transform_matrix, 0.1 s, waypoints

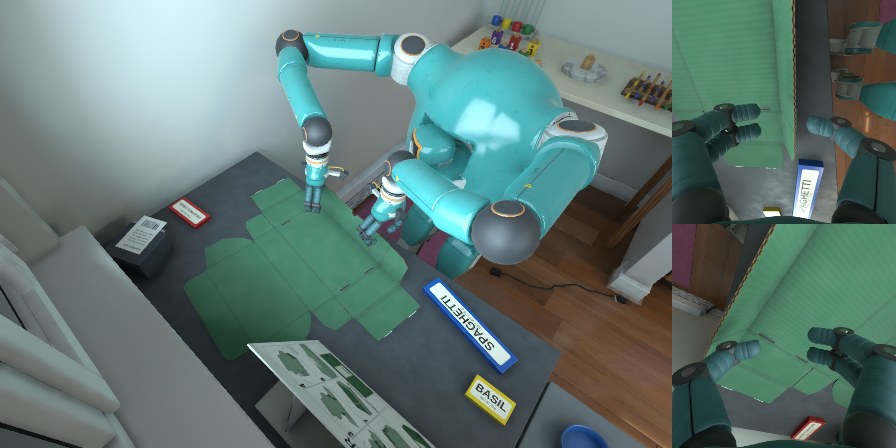R 390 -177 79, 5 2 -100, 71 70 5, 46, tips 0 -32 129, 12 31 131, -12 31 131. L 324 29 87, 10 -3 -99, -99 4 -10, 46, tips 0 32 130, 12 -31 130, -12 -31 130. Base. Camera 752 445 838, -36 -53 -77, -83 56 1
right matrix: -0.701 0.711 0.053 0.390 0.712 0.701 0.018 -0.177 -0.024 0.051 -0.998 0.079; gripper: 0.046; thumb: 0.000 -0.032 0.129; index: 0.012 0.031 0.131; middle: -0.012 0.031 0.131
left matrix: -0.043 -0.994 0.103 0.324 -0.999 0.040 -0.027 0.029 0.023 -0.104 -0.994 0.087; gripper: 0.046; thumb: 0.000 0.032 0.130; index: 0.012 -0.031 0.130; middle: -0.012 -0.031 0.130
base: 0.000 0.000 0.000

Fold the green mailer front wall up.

right matrix: -0.470 0.880 0.059 0.362 0.882 0.470 0.017 -0.192 -0.013 0.060 -0.998 0.085; thumb: 0.000 -0.032 0.130
left matrix: 0.026 -0.996 0.086 0.319 -1.000 -0.027 -0.007 0.033 0.009 -0.085 -0.996 0.075; gripper: 0.045
base: 0.000 0.000 -0.001
